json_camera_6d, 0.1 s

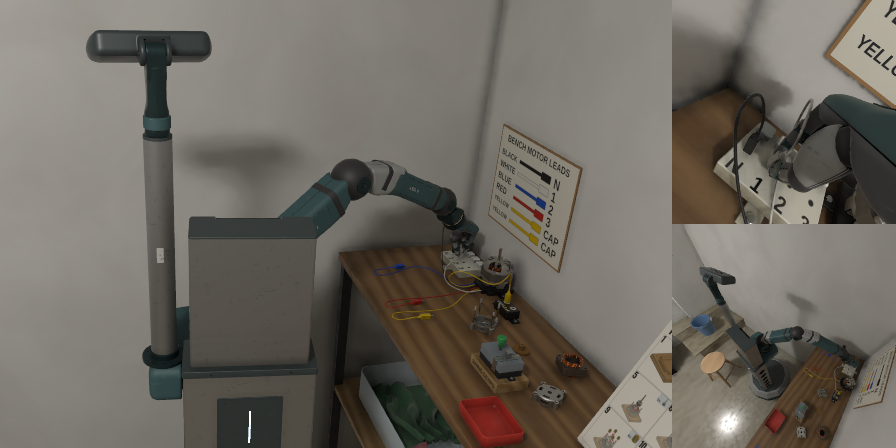R 362 77 2102, -9 81 58, 90 -18 39, 0, tips 12 39 123, 16 59 125, 7 45 63. Base. Camera 943, 7 -91 -40
{"arm": {"position": [0.362, 0.077, 2.102], "rotation": [-0.423, -0.561, 0.711, 0.901, -0.180, 0.395], "gripper": 0.000, "thumb": [0.012, 0.039, 0.123], "index": [0.016, 0.059, 0.125], "middle": [0.007, 0.045, 0.063]}, "base": [0.000, 0.000, 0.000]}

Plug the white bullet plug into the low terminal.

{"arm": {"position": [0.361, 0.089, 2.107], "rotation": [-0.424, -0.557, 0.714, 0.900, -0.172, 0.400], "gripper": 0.000, "thumb": [0.018, 0.067, 0.110], "index": [0.021, 0.032, 0.111], "middle": [0.006, 0.045, 0.063]}, "base": [0.000, 0.000, 0.000]}
